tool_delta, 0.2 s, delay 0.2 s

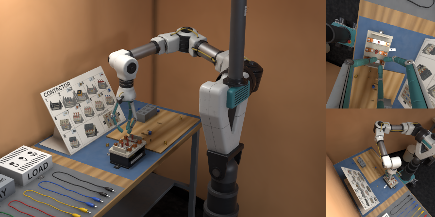R -142 935 1792, -2 100 -1, -70 -1 72, 22, tips 0 -18 199, 15 8 199, -15 8 199. Base. Camera 1886, 1 42 91, 100 -2 0

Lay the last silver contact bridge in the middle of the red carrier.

R552558542507496541501t500500500i501501500m500500500 B500500500
